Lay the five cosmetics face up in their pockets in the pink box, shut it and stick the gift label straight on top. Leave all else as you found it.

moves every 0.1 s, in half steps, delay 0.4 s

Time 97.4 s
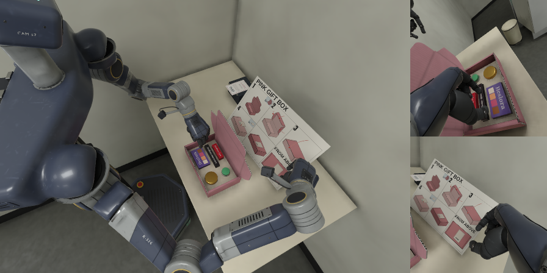C558 R562661317493595531566481573012t515527625i515566625m506544574r490540566l479539560e486649253 L489699367505600493442509581014t515475624i516436625m506457573r490460565l479461559e418686434

Lt500497499i499500500m500500501r499500500l500501500
Lt499500500i500497500m500500501r499500500l500501500
Lt500502501r500500501l500500501
Li500498501
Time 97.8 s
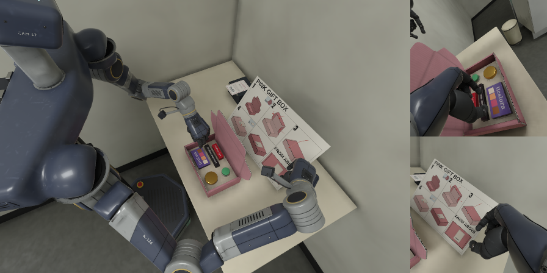C558 R563661317493595531566481573012t515527625i515566625m506544574r490540566l479539560e486649253 L489699367505600493442509581011t515473624i516436625m506457574r490460566l479461560e418686434

hold
hold
hold
hold
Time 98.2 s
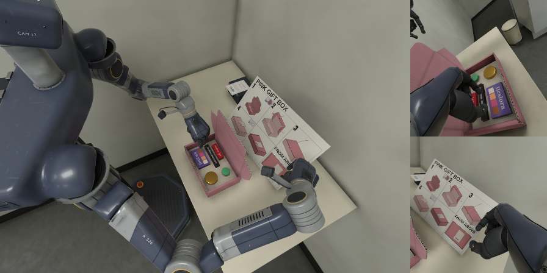C558 R563661317493595531566481573012t515527625i515566625m506544574r490540566l479539560e486649253 L489699367505600493442509581013t515473625i515433626m506457574r490460566l479461560e418686434

hold
hold
R496498502
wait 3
B496496504
B488487512
B478478520
B471470527
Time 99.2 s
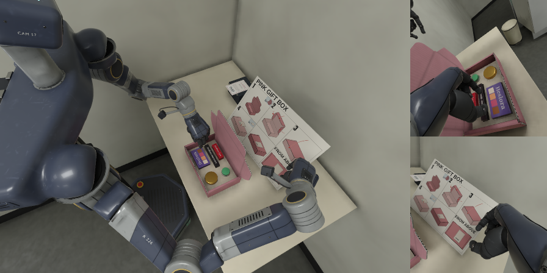C558 R562661317493595531566481573012t515527625i515566625m506544574r490540566l479539560e486649253 L489699367505600493442509581012t515473625i515433626m506457574r490460566l479461560e418686434

B465463533
B461458538
B459456540
B459456539
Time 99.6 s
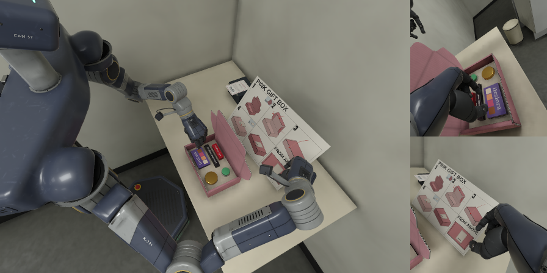C558 R559661318491595530562481576012t515527625i515566625m506544574r490540566l479539560e484649248 L483699364505600492438509578012t515473625i515433626m506457574r490460566l479461560e406686424

B462458537
B466463533
B472470527
B479479520
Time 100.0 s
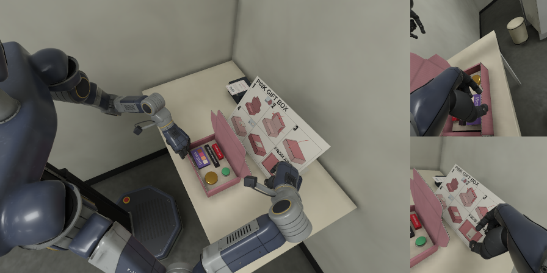C558 R546660313488595530553481583012t515527625i515566625m506544574r490540566l479539560e481649236 L466699350507600494429509570012t515473625i515433626m506457574r490460566l479461560e383686402

B488488512
hold
R498500508
hold
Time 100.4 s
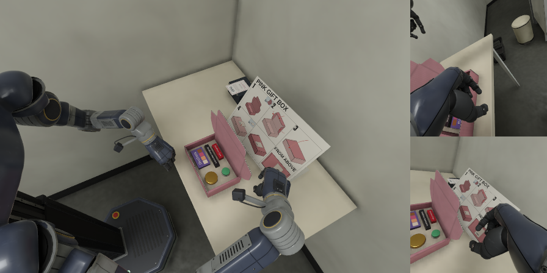C558 R538661308486595529545480587012t515527625i515566625m506544574r490540566l479539560e481649228 L454699338507600495423509563012t515473625i515433626m506457574r490460566l479461560e368686384

hold
hold
hold
hold
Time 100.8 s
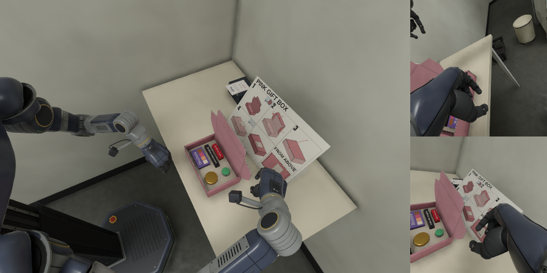C558 R537661310485595528544481588012t515527625i515566625m506544574r490540566l479539560e481649227 L453699338507600494422509562012t515473625i515433626m506457574r490460566l479461560e367686383

hold
hold
hold
R498508504504512506500t500499500i500502500 L526478511500486498500
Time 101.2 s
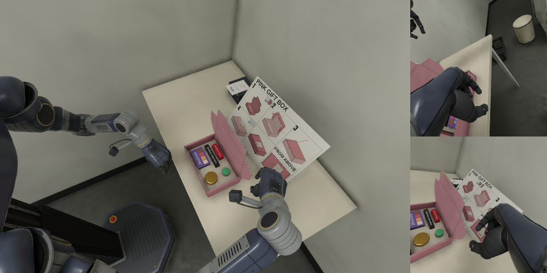C558 R537661309485595528544481588012t515527625i515566625m506544574r490540566l479539560e480649227 L453699337507600495422509562012t515473625i515433626m506457574r490460566l479461560e367686382

R500518508509526514500 L555456520500470496500
R504524510511530516500 L567450523500466496500
R504524510511528514500 L569452525500466496500
R503524512511528514500 L567450525500466496500
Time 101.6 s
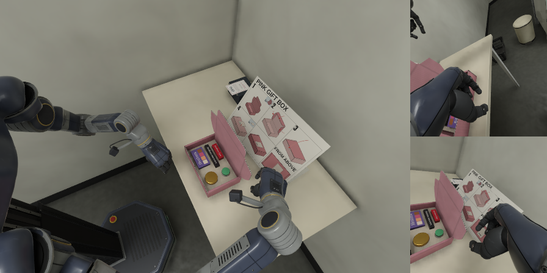C558 R537661309485595529545481587012t515527625i515566625m506544574r490540566l479539560e480650227 L454698338507600494421509561012t515473625i515433626m506457574r490460566l479461560e369686383

R502522510511530516500 L565448523500466494500e569464523
R502520510511530516500 L565448523500466494500e569462519
R500522510511528514500 L565450523500466494500e569462511
R500524510511528514500 L565450523500466494500e568460505
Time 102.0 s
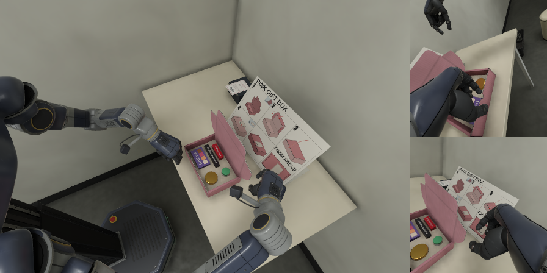C558 R538666312482590540565481573014t515527624i515567625m506544574r490540566l479539560e476657226 L469688343511599497409511539012t515473625i515433626m506457574r490460566l479461560e386680389

R502524510511530516500 L565450523500466496500e566456501
R503522512511530516500 L565450523500466496500e566454495
R501522512511528514500 L565450525500466494500e564454491
R501524512511528514500 L565450523500466494500e562452487
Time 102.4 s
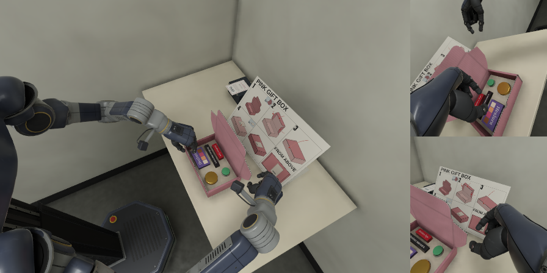C558 R539671315481584551582484555014t515527624i515567625m506544574r490540566l479539560e472663226 L485676349515599500402514514012t515473625i515433626m506457574r490460566l479461560e401671392

R501522512511528514500 L565450523500466496500e561448483
R501522512511528516500 L565450523500466496500e557446479
R500522510511528514500 L565456523500468494500
R498512506506518508500 L555480522502474496500
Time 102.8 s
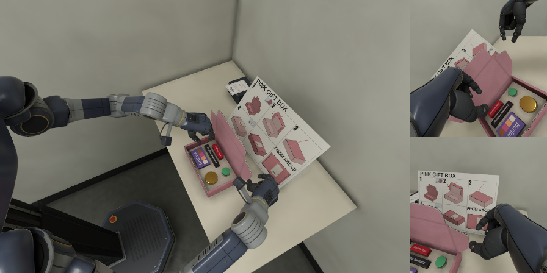C558 R541677317485577562594491534014t515527624i515567625m506544574r490540566l479539560e468668227 L500665354517598503402517487012t515473625i515433626m506457574r490460566l479461560e416660390

L539504516502482496500
L520508509500490496500
hold
L496500502
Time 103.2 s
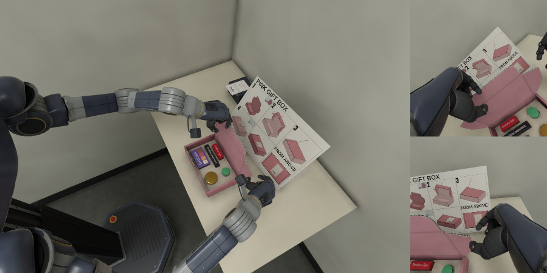C558 R541682320491571570599499514014t515527624i515567625m506544574r490540566l479539560e465673230 L516656359518598507409520464012t515473625i515433626m506457574r490460566l479461560e427650385

hold
hold
hold
L500516502
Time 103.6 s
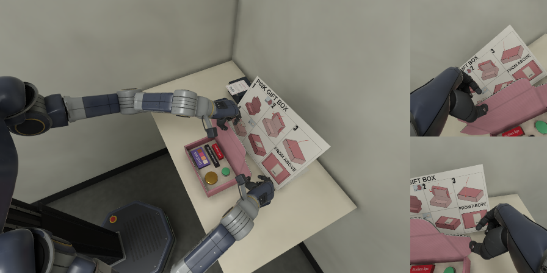C558 R541682320491570570599500513014t515527624i515567625m506544574r490540566l479539560e465673230 L520657361519598509412521458012t515473625i515433626m506457574r490460566l479461560e428650384

L504532504
L506538506502500502500
L504534504
L500520502
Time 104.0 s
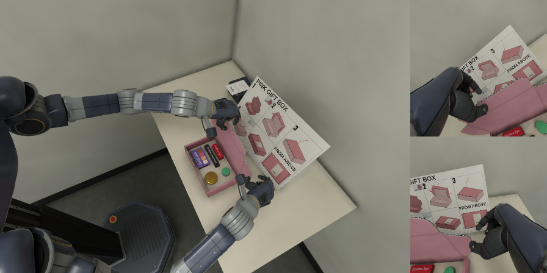C558 R541682320491570570599500513014t515527624i515567625m506544574r490540566l479539560e465673230 L520659361519598509412521458012t515473625i515433626m506457574r490460566l479461560e428650384

hold
hold
Lt500495500i500505500
L498498500t500494500i500506500
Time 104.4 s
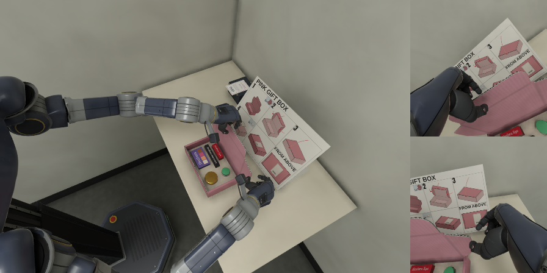C558 R542682320491571570599500513014t515527624i515567625m506544574r490540566l479539560e465673230 L522666362518598510412520458012t515473625i515433626m506457574r490460566l479461560e426653383

Lt499494500i500507500
Lt500495500i501507500
Lt500495500i501507500
Lt500495500i501507500
Lt500495500i501506499
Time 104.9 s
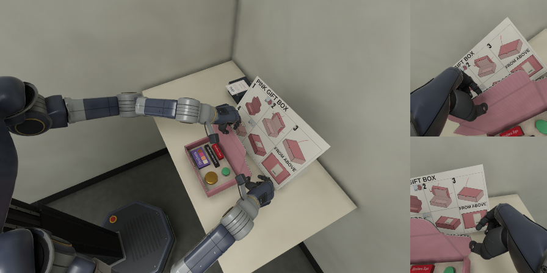C558 R541682320491570570599500513014t515527624i515567625m506544574r490540566l479539560e465673230 L522666362518598510412521458006t515468625i515438626m506457574r490460566l479461560e426653383

Lt500494500
Lt500496498i500506498
Lt501488495i502513495m500500498r500500498l500500498
Lt502482492i504521491m500500497r500500497l501500497
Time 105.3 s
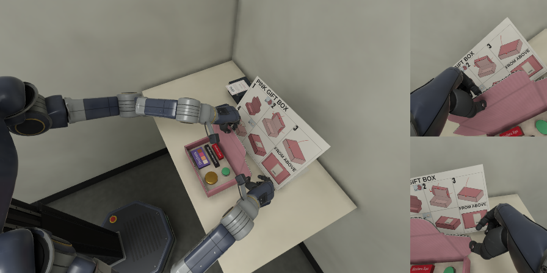C558 R541682320491570570599500513014t515527624i515567625m506544574r490540566l479539560e465673230 L522666362518598510412521458000t515463625i516446626m506457574r490460566l479461560e426653383

Lt502479491i504523490m500500497
L494498500500500498500i504522490m500500497r500500497l501499497
L488500497505500488500m500500497r500500497
L482502493511500477500t502479491m500500497l500500498
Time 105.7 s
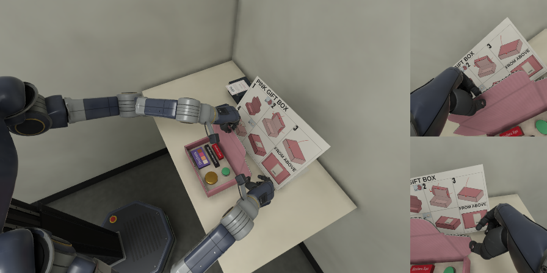C558 R541682320491570570599500513014t515527624i515567625m506544574r490540566l479539560e465673230 L522666362518598510412520458000t515461624i516448626m506456573r490460565l478461559e426653383

L476504491511500474500m500500497r500500497l500500498e467534513
L476506491511500474500
L478510491513500473500m500500497r500499497l500499498
L480512493513500473500
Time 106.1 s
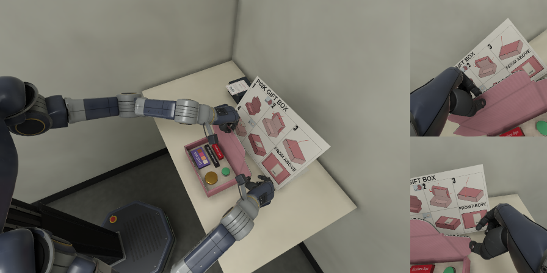C558 R542682320491570570599500513014t515527624i515567625m506544574r490540566l479539560e465673230 L521666362524596512413527459000t515461624i517448626m506456569r490460562l479460556e423657384

L482516493513500473500m500500497r500499498l500499498
L482520495513500473500
L484524495513500475500m500499498r500499498l500499498
L486526497513500477500t502485495i503517493
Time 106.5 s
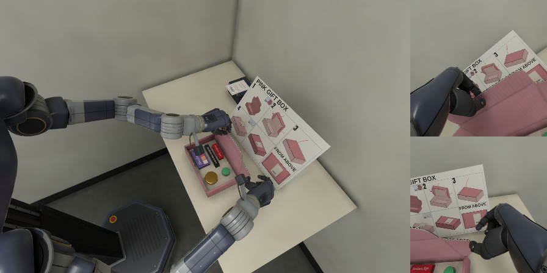C558 R541682320491570570599500513014t515527624i515567625m506544574r490540566l479539560e465673230 L517666360544588521421548462000t515460624i517448626m506456566r490459559l479460553e415666385

L492524498507500486500t501495499i501507498m500500501r500500501l500500501
Lt500501500i501500500
L502518504500500502500t501503500i501500499
L502514504t500505500i500500499
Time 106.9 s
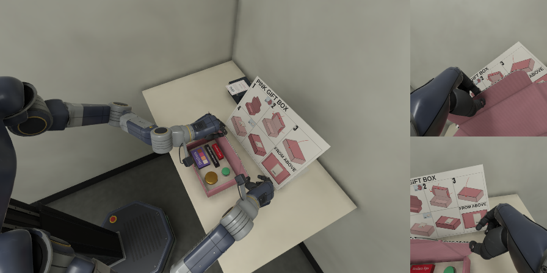C558 R541681320491570570599500513014t515527624i515567625m506544574r490540566l479539560e465673230 L513668358560574529433567468000t515459624i517447626m506456563r490458557l478459551e407673384

Lt500505500i500499499
Lt500507500i499495499m500501503r500501503l500500502
L496500500m500502504r500501504l501502505
Lt500501500i499496499m500500507
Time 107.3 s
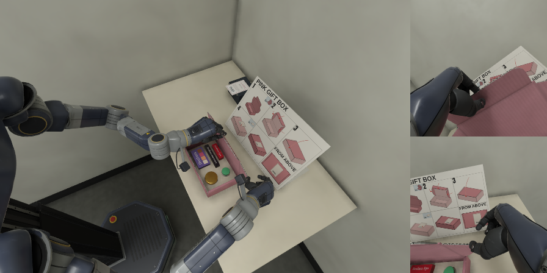C558 R542682320491571570599500513014t515527624i515567625m506544574r490540566l479539560e465673230 L513670358563571530435570469000t515461624i517443626m506456565r490459558l478459552e405675384

Ll500500503
Li499499500r500500502l500500502
Lm500500502l500500502
Li499501500m500500502r500500502
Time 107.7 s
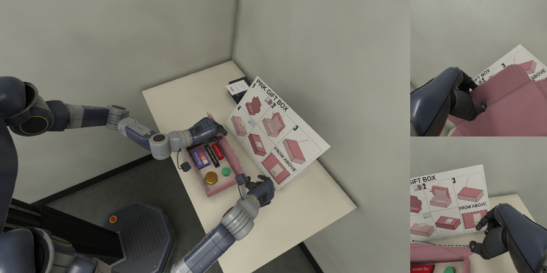C558 R541682320491570570599500513014t515527624i515567625m506544574r490540566l479539560e465673230 L513670358563572530435570470005t515468624i516439625m507458568r491460561l479460556e405675384

Lt500500501i500502500r500500502
Li500503500
Li500503500r500500502
L496500500t500506500i499497500e502496504
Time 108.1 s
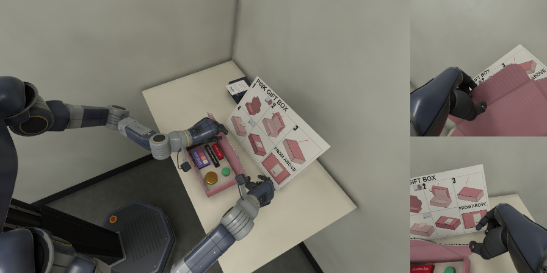C558 R541682320491570570599500513014t515527624i515567625m506544574r490540566l479539560e465673230 L513670358563572530435570470004t515467624i515437625m507457574r491460564l479460559e405675384

L490508496t500508500i499493500e496502502
L482516493500500498500i499492500e486510499
L482522493i499494500
L484524495i500497499
L488532497i500500499
L494540500500500502500i500503499
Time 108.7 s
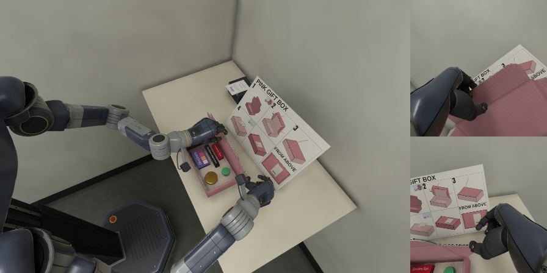C558 R541682320491570570599500513014t515527624i515567625m506544574r490540566l479539560e465673230 L512672358563571530435570470013t515472625i515433626m507456574r491460566l479460559e404676384

L500546502i500505500
L504554506i501508500m499502499
L508558508i501513499
L510550508i502520499m499502499
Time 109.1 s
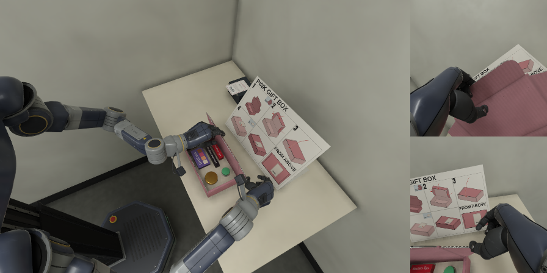C558 R541681320491570570599500513014t515527624i515567625m506544574r490540566l479539560e465673230 L509674356565569531437572471019t515475625i514425625m506455575r491460566l479460559e401678383

L506534508i503523498m500501500
Li503522497m500499500
Li503523496
Li503523496
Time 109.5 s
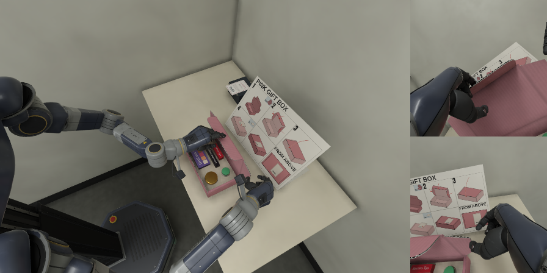C558 R541682320491570570599500513014t515527624i515567625m506544574r490540566l479539560e465673230 L509681356565569531437572471022t515475625i513418626m506457574r491460566l479460559e399680382

Li503522496
Li502517496
hold
Li500502499
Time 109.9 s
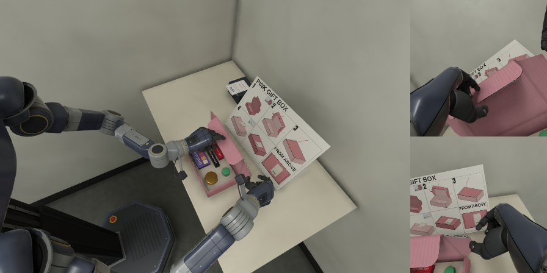C558 R541681320491570570599500513014t515527624i515567625m506544574r490540566l479539560e465673230 L510682357565569531437572471018t515475625i514426626m506457573r491460566l479460559e398680382

Li500498501
L494494498i499495502
L490476496i499493502e508492508
L484460495i499493502
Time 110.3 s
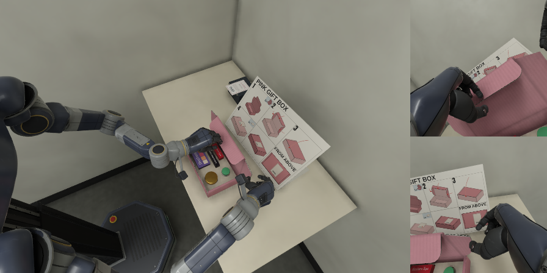C558 R542682320491570570599500513014t515527624i515567625m506544574r490540566l479539560e465673230 L510684357564570530436571470008t515475625i517446622m506456574r491460566l479460559e398680382

L480452493i499492502
L476444493i499493501
L470436493496500500500i499494501
L472440509488500503500t500499500i500498500e507488514
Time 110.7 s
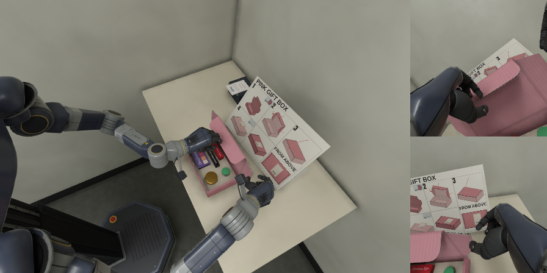C558 R541682320491570570599500513014t515527624i515567625m506544574r490540566l479539560e465673230 L509680356564571530436571470011t515475625i516440624m506456574r491460566l479460559e399679383

L486462539478500505500e495488522
L501480564470500505500i500501500e483492525
L507492572466500505500e479492525
L509496572466500505500e479490525
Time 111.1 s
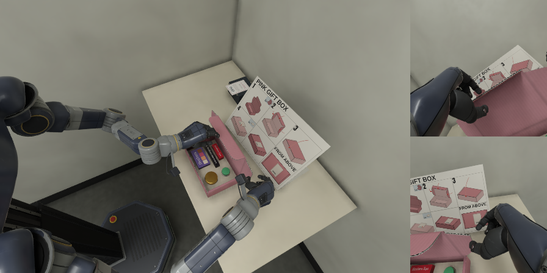C558 R541682320491570570599500513014t515527624i515567625m506544574r490540566l479539560e465673230 L503668354563572528435569468016t515475625i515432626m506456574r491460566l479460559e400678384

L509498572466500505500e481488525
L505502572466502505500e483488525
L503504570466502505500e483488525
L501508568466500505500
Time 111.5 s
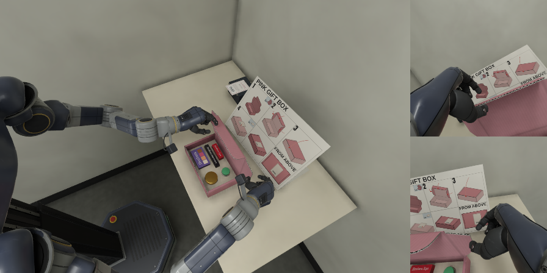C558 R541682320491570570599500513014t515527624i515567625m506544574r490540566l479539560e465673230 L504664367560579511433557454014t515474625i515432626m506456574r491460566l479460559e396676389

L499512566466500507500
L493518564466500507500
L487524561466500505500
L482530557466500505500
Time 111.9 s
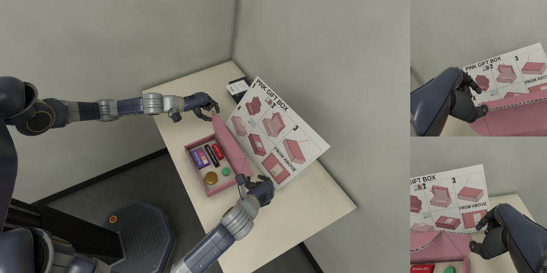C558 R541682320491571570599500513014t515527624i515567625m506544574r490540566l479539560e465673230 L505665382556582489430540441014t515474625i515433626m506456574r491460566l479460559e392673395

L478536555466500505500e476498511
L482542547468500505500
L493550530474502505500
L501546512482502503500
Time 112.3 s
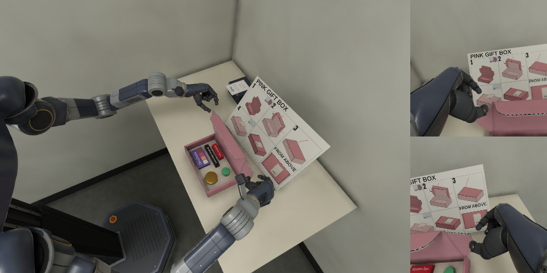C558 R541682320491571570599500513014t515527624i515567625m506544574r490540566l479539560e465673230 L504670396552579468428520433014t515474625i515433626m506456574r491460566l479460559e387673397

L500522502490500502500
L498504498
L498498498
hold
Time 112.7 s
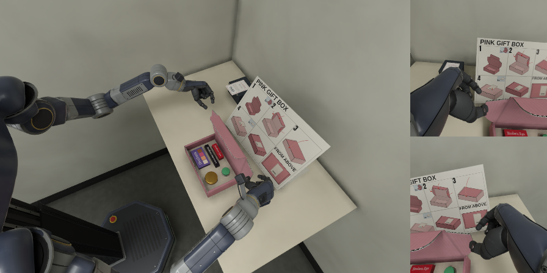C558 R541682320491571570599500513014t515527624i515567625m506544574r490540566l479539560e465673230 L501680404549572450427502431014t515474625i515433626m506456574r491460566l479460559e385674397

R496502504e506494500 L500502494
R493512514 L505510486
R489518519 L509518478502500498500
R487520523 L509520476
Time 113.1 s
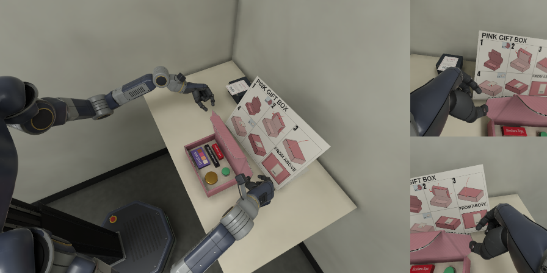C558 R541682320491571570599500513014t515527624i515567625m506544574r490540566l479539560e465673230 L501682404548571449427499431014t515474625i515433626m506456574r491460566l479460559e385674397

R487518523 L509518474
R487520523 L509520474
R489516519500500500500 L507518478
R491510512 L503510486
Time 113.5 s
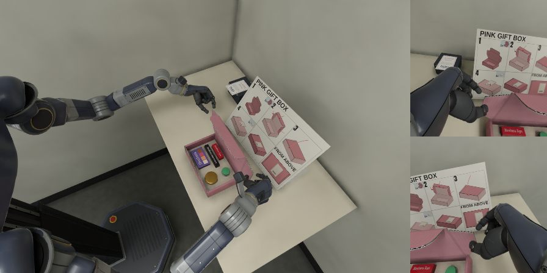C558 R540685324491571570599500513014t515527624i515567625m506544574r490540566l479539560e464674231 L503685401549571449428500431014t515474625i515433626m506456574r491460566l479460559e385676395

R494506506 L502504492
hold
L498500498
Rt500504500i500498500 Lt500495500i500505500
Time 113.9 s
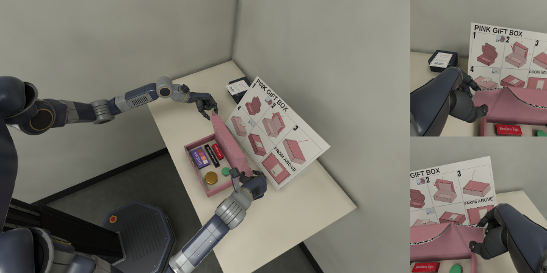C558 R538689328491571570599500513014t515527624i515567625m506544574r490540566l479539560e464675234 L505689396549571449427501431014t515474625i515433626m506456574r491460566l479460559e386677392

Rt500506500i500497500 Lt500494500i500506500
Ri500497500 Lt500494500i500507500
Rt500505500i500496500 Lt500494500i500507500
Rt500505500 Lt500495500i501507500
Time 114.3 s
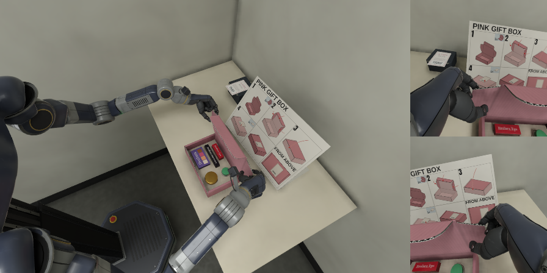C558 R538689329491571570599500513013t515527625i515567625m506544574r490540566l479539560e463675234 L506689395549571449428501431013t515473625i515433626m506456574r491460566l479460559e386678392

Ri500496500 Lt500494500i501507500
Rt500505500i500496500 Lt500494499i501507499
Rt500505500i500496500 Lt500494500
Rt500505500i500496500 Lt500497500
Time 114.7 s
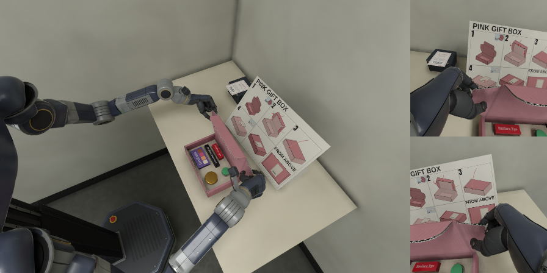C558 R538689329491571570599500513004t515534625i516563625m506544574r490540566l479539560e463675234 L506689395549571449428501431001t515465625i516442626m506456574r491460566l479460559e386678392

Rt500505500i501496501 Lt501489496i502513495m501500499r499500499l500500499
Rt500501499i501496500 Lt503478490i505524489m501500497r500500497l500500498
Ri501494500 Lt504470484i507532482l501500497
Rt500506498i500493498 Lt504471485i506531483m500500497r500500497
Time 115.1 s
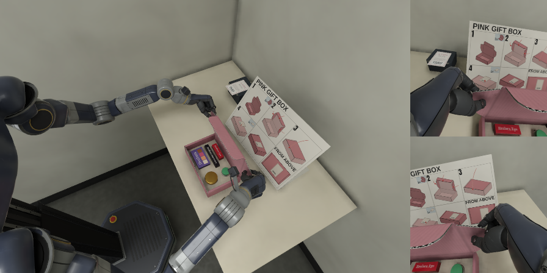C558 R538689329491571570599500513000t515539625i516558625m506544574r490540566l479539560e463675234 L506689395549571449428501431000t515461625i516446626m506456574r491460566l479460559e386678392

Rt502519493i503483492m500500498r500500498l500501498 Lm500500497r500500497l501499498
Rt503530487i505474486m500500497r500500497l501500497 Lm500500497l500500498
Rt505532484i506472484m500500497 Lm500500497r500500497l500500498
Rt504530485i505471484m500500497r500500497l501500497
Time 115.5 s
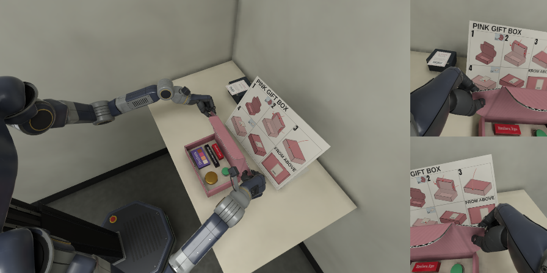C558 R538689329491571570599500513000t515540624i516555626m506544574r490540566l479539560e463675234 L506689395549571449427501431000t515459624i517448625m507456571r490460563l479460557e386678392

Rt505529485m500500497r500500497 Li506531483m500500497r500500497l500499498
Rm500500497l500500498
Rm500500497r500500497l500500498 Lt505472486m500500497r500499498l500499498
hold
Rm500500497r500501497l500501498
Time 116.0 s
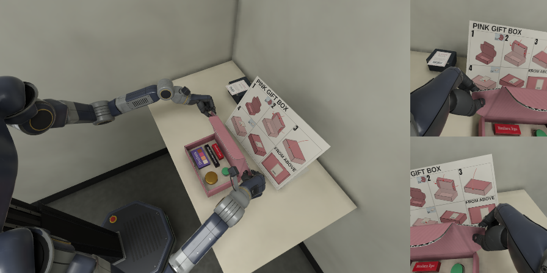C558 R537689329491571570599500513000t514543624i516554625m506544569r490540561l479539555e463675234 L506689395549571449428501431000t515459624i517448626m507456566r491460559l479460553e386678392

Lm500499499r499499499l500499499
Rm500500497l500501498
Rt506529485m500501498r499501498 L498496498
Lr500499499
hold
Rm500500499r500502499l500501499
hold
R496498498500506500500 L496498498500492500500
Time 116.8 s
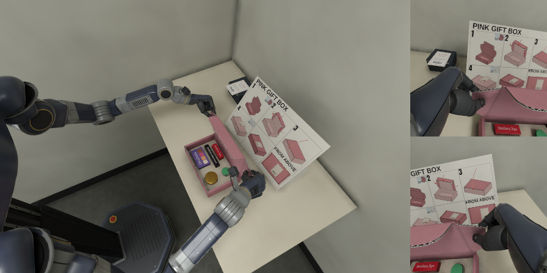C558 R538689329491571570599500513000t514543624i516554625m507545564r490541556l479541551e463675234 L506689395549571449428501431000t515459624i517448626m507455563r490458556l478458551e387678392

R490498496500522500500 L492498494500478500500
R486498497500534500500 L488498491500466500500
R484498497500538500500 L486498491500462500500e497522468
R484500497500538500500 L486498491500462500500
R484500497500538500500e483516527 L488500491500462498500
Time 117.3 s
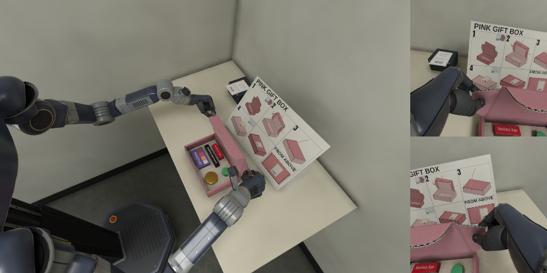C558 R537689329496571571600500506000t514543624i517554625m507545563r490543556l478542550e461677235 L506689395552571453433500426000t515459624i517448626m507455563r490458556l478458551e386679390

R484500497498538500500 L489500488500462498500
R484500499498536500500 L487498489502462500500
R482500501500536500500t509528485 L487498485502464500500t507471486i506530484r500499500
R478500505500534498500 L489498480500466500500
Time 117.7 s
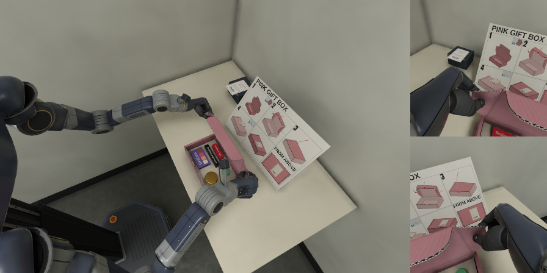C558 R535689328516571569597501477000t513544624i517555625m507545563r490543556l478542550e455683240 L503689393564571470457500410000t514459624i517448625m507455563r490458556l478458551e386684382

R476498511500526498500 L493498476500472500500
R475498517500516500500 L499498472502484500500
R475498523t509526487 L503498468
R473498527 L504498464
